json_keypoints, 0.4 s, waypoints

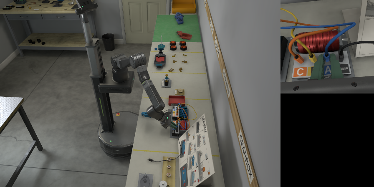R 566 -549 56, 74 -1 -68, -1 -100 0, 12. Base. Camera 510 -1749 1350, -12 77 -63, 99 12 -5
{"arm": {"points": [477.6, -548.0, 136.6, 566.2, -532.7, 55.5, 566.0, -564.7, 55.5]}, "base": [0.0, 0.0, 0.000]}

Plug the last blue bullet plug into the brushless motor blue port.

{"arm": {"points": [480.5, -547.3, 138.5, 566.5, -527.2, 54.5, 565.7, -569.3, 54.2]}, "base": [-0.1, -0.4, 0.000]}
